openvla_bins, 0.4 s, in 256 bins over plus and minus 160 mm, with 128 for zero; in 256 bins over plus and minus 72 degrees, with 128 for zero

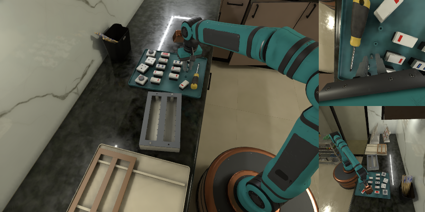R 151 -206 937, 3 57 82, -97 22 -12, 22. Base. Camera 692, -3 -57 -82

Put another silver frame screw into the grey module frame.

128 128 128 128 128 128 2 128 128 128
